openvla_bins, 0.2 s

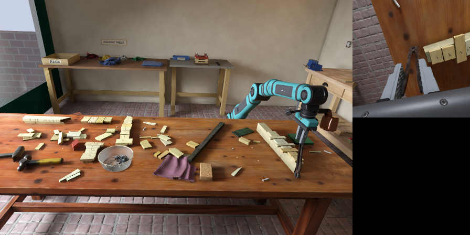R 596 103 1062, -2 90 44, -1 -44 90, 26. Base. Camera 1543, 4 -90 -44

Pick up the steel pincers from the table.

127 118 139 128 117 145 39 128 128 128
